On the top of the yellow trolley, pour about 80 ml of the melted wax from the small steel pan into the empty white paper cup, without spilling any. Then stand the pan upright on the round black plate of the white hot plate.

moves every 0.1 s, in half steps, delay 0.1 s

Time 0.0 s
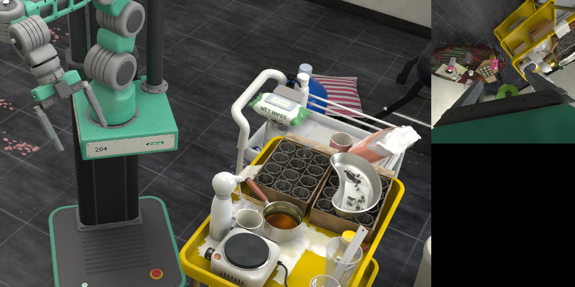C539 R436765574546583467577482562110e434710671

hold
R506496502501504498500
R518492505504508498492
R541482510510520495500
R565472513516532489482
R590462520522544484500
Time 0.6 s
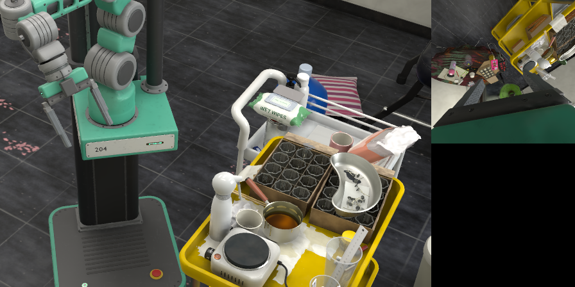C539 R442763576545583467582477552098e436709673

R610460525527556480487
R625462528531566477500
R631468530534570477485
R632478528536574473500
R632488528536578471483
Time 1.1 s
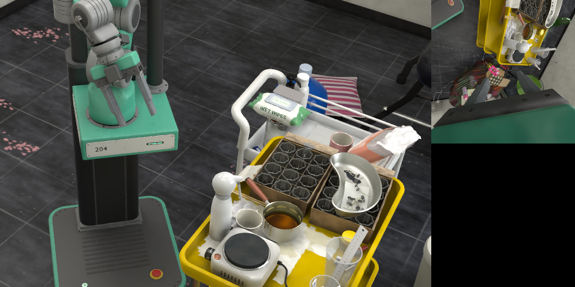C539 R476754583541584465587452486068e441708690

R634500529534580470500
R634514529535584468483
R629530526535586468500
R623546527535586468494
R617560525535586468500
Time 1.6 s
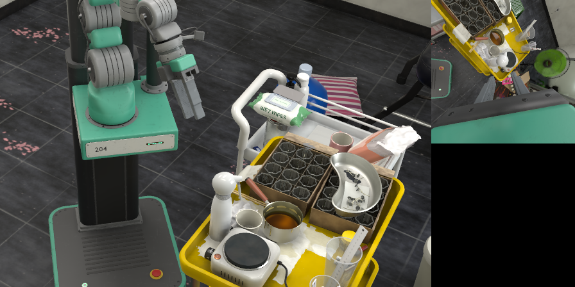C539 R506757589537585463543449425040e434709693

R611574524533586467500
R603588521531584467500
R594598520529582469500
R586608518528578471500
R578614515526574471500
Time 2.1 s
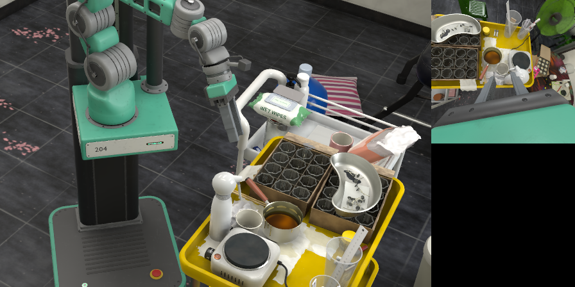C539 R533778595533586462464474410040e437709681

R566608512522566474500
R553596510518556476500
R539574506512540482500
R523552505508526488500
R511528502504512493500
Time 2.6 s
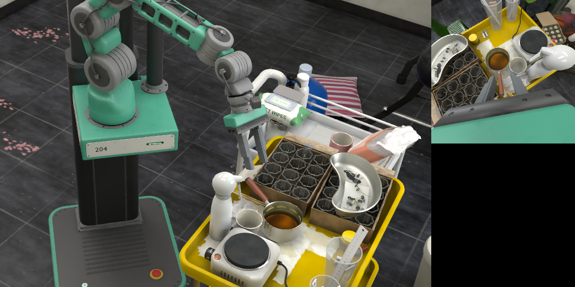C539 R547802598530587460422498437040e452712672

R504512500502504497500
hold
hold
hold
R503506499
R507516497
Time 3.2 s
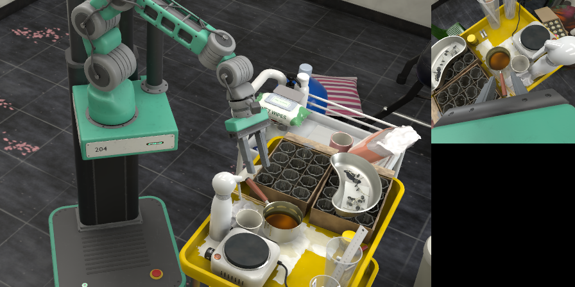C539 R548804599530587460420500440040e454713671

R516532498
R520546499
R523566498
R523578494
R520578487
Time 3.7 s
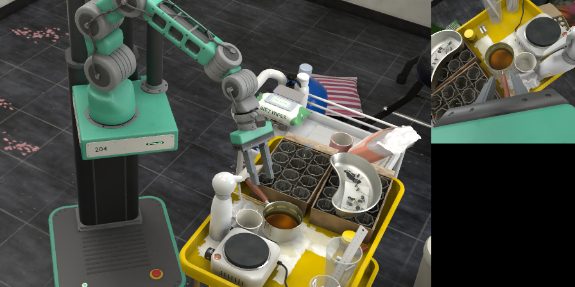C539 R553816598530587460420500440040e460716668

R514576485
R513564484
R513550484
R509536487
R505522492
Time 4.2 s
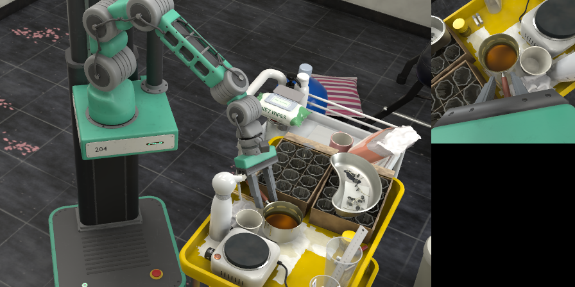C539 R557833594530587460420500440040e470722662

R502510497
hold
hold
R500498500500500500460
hold
hold
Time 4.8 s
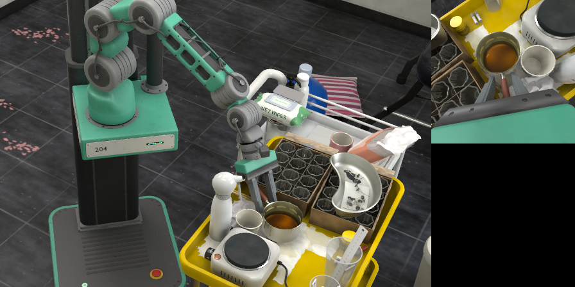C539 R557835593530587460420500440040e472724661

hold
hold
hold
hold
hold
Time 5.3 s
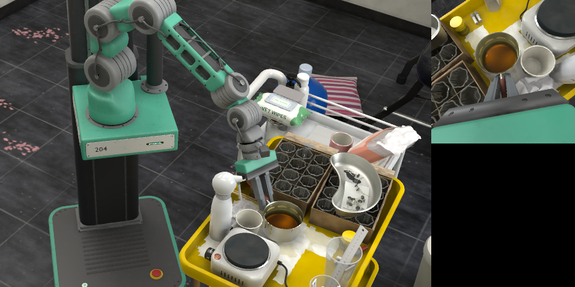C539 R557835593530587460420500440015e472724661

hold
hold
R500492500
R500482500
R501462498
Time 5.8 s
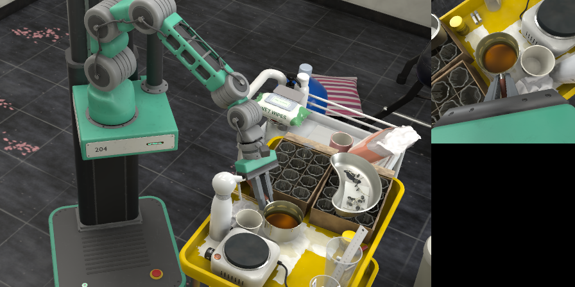C539 R557834593530587461420500440015e471724661

R500446500
R500432500
R499426502498502499500
R496430502502506494500
R493444507506512487500
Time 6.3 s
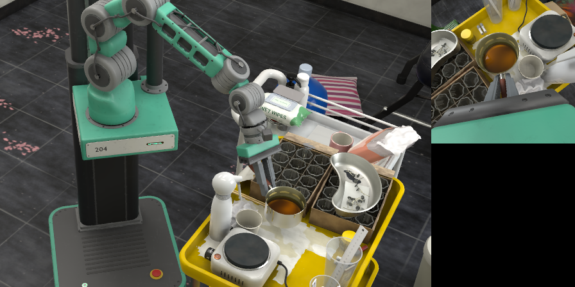C539 R557819594530587460420500441015e467719664

R487464509510516480500
R485482509511520476500
R484492511512522474500
R486494510511522476500
R487494506510518480500
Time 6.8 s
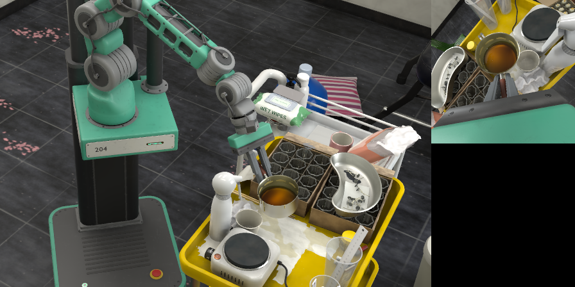C539 R554813596540584463413522456015e458716668

R490496505508514484500
R492496505506510487500
R495496504501506491500
R497496501500504496500
hold
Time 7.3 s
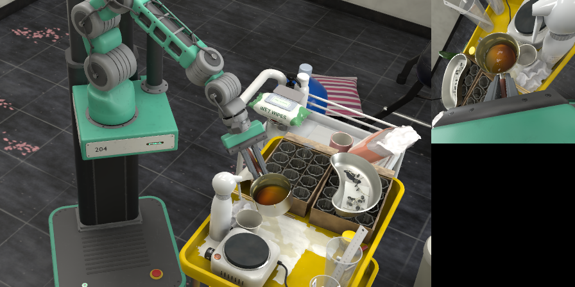C539 R552812597545581464412534466015e453715670

R500498500
hold
hold
hold
hold
